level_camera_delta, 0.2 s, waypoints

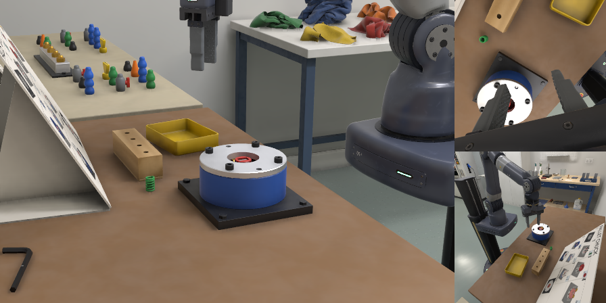R -38 262 1238, -1 100 0, 30 0 95, 56. Base. Camera 1329, 0 33 95, 100 0 0

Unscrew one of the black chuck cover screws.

R502509472499525500489 B500500500
